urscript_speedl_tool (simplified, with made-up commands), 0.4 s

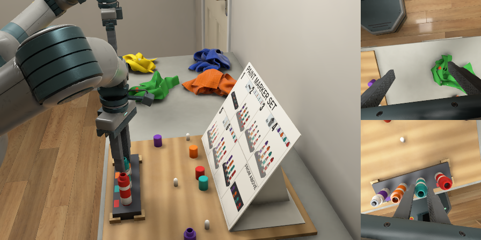R -175 624 856, 0 100 0, -32 0 -95, 29. L -255 502 1347, 0 100 0, -16 0 99, 128. Camera 746, -2 50 86, 100 4 0

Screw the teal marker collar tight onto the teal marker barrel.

right: speedl(in_tool([0.000, 0.002, 0.001, 0.00, 0.01, 1.47]), a=5)
right: rq_move(255)
left: speedl(in_tool([0.000, 0.000, 0.000, 0.00, 0.00, 0.00]), a=5)
left: rq_move(0)
